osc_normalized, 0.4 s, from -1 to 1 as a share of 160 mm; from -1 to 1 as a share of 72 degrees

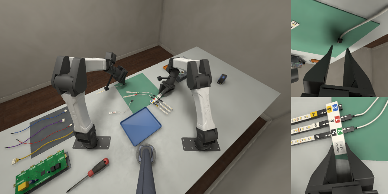R 393 -102 16, -43 37 -82, 72 69 -6, 25. L 497 186 30, 40 -45 -80, 74 67 0, 29. Camera -87 1 634, 59 1 -81, 2 -100 0

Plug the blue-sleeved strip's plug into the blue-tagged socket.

[0.000, 0.000, 0.000, 0.000, 0.000, 0.000, 0.60, -0.008, -0.014, -0.087, -0.003, 0.002, 0.006, 0.37]
